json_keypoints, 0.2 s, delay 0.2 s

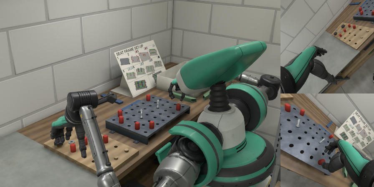R 469 -414 122, 2 -2 -100, 100 2 2, 35, tips 15 21 124, 24 71 125, 6 72 125, -10 41 58, -22 41 52. L 359 382 270, 0 0 -100, -97 24 0, 96, tips 15 12 123, 21 -106 124, 4 -106 125, -13 -107 122, -28 -104 102. Base. Camera -306 920 804, 56 -73 -40, -79 -61 1
{"right": {"points": [466.1, -411.1, 242.1, 441.3, -414.2, 121.5, 496.4, -413.3, 122.7], "thumb": [14.8, 21.2, 123.8], "index": [24.4, 71.0, 125.0], "middle": [6.2, 71.7, 125.0], "ring": [-9.8, 40.6, 57.7], "little": [-22.0, 40.6, 51.6]}, "left": {"points": [358.3, 382.6, 390.3, 302.4, 396.1, 270.1, 415.0, 368.1, 270.6], "thumb": [15.1, 12.0, 123.1], "index": [21.1, -105.7, 124.2], "middle": [4.0, -106.2, 125.3], "ring": [-12.5, -106.9, 121.5], "little": [-28.1, -104.4, 102.2]}, "base": [0.0, 0.0, 0.000]}

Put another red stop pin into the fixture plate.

{"right": {"points": [489.3, -317.6, 247.5, 454.2, -325.0, 127.2, 527.2, -315.0, 127.9], "thumb": [14.9, 12.1, 124.2], "index": [23.4, 81.4, 125.5], "middle": [6.2, 81.2, 125.4], "ring": [-9.9, 40.2, 62.9], "little": [-21.0, 39.5, 58.2]}, "left": {"points": [358.9, 382.9, 390.0, 302.9, 396.3, 269.8, 415.5, 368.4, 270.2]}, "base": [0.0, -0.1, 0.000]}
